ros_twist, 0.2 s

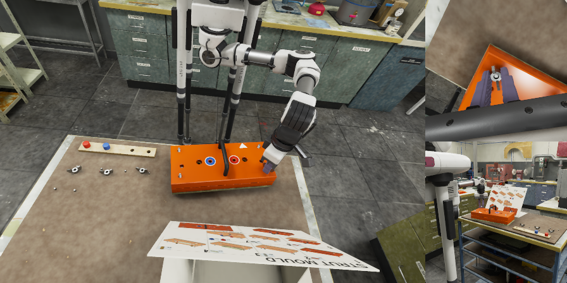R 743 210 102, 0 -1 -100, 79 -62 1, 17. Base. Camera 1126 -7 649, -65 4 -76, -5 99 10

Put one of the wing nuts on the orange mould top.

twist: {linear: {x: 0.002, y: -0.004, z: 0.000}, angular: {x: 0.02, y: -0.02, z: -1.70}}
gripper: {position: 0.000}
cmd_vel: {linear: {x: 0.000, y: 0.000}, angular: {z: 0.00}}
